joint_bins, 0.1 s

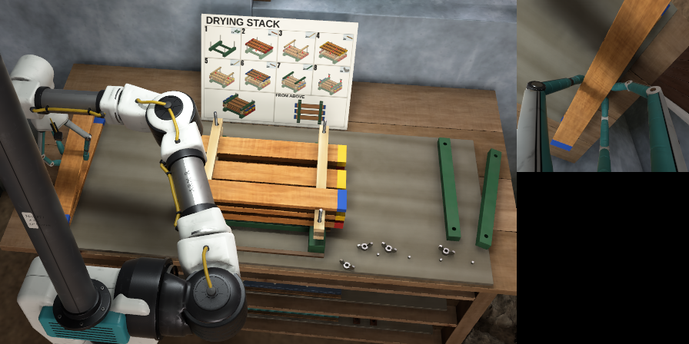R joints 101 -15 -96 71 97 -85 -9, 538 279 88, 1 0 -100, -9 100 0, 47, tips 0 -46 199, 16 15 197, -16 15 197. Torso joints 283. Base. Camera -348 -327 1302, 59 7 -81, 10 -99 -1

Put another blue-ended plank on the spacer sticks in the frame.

134 138 132 140 132 125 119 47 128 128 128 128 128 128 128 128 128 127 128 128 128
